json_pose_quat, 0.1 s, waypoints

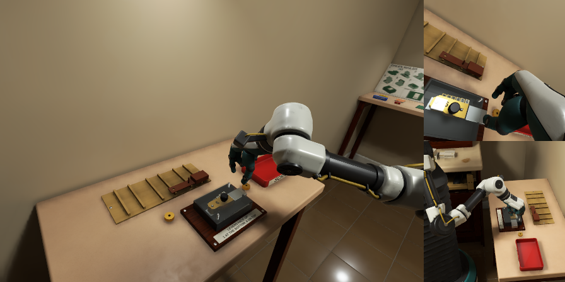R 383 -418 960, 2 -1 -100, 80 -61 3, 21, tips 15 22 125, 15 72 125, 6 44 73, -10 40 63, -22 39 57. Base. Camera 276 65 1313, 33 -82 -47, -90 -42 9
{"arm": {"position": [0.383, -0.418, 0.960], "rotation": [0.011, 0.896, 0.444, 0.006], "gripper": 0.021, "thumb": [0.015, 0.022, 0.125], "index": [0.015, 0.072, 0.125], "middle": [0.006, 0.044, 0.073], "ring": [-0.010, 0.040, 0.063], "little": [-0.022, 0.039, 0.057]}, "base": [0.000, 0.000, 0.000]}

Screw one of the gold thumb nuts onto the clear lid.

{"arm": {"position": [0.375, -0.449, 0.958], "rotation": [0.011, 0.918, 0.396, 0.006], "thumb": [0.015, 0.023, 0.124], "ring": [-0.010, 0.040, 0.064], "little": [-0.021, 0.039, 0.057]}}
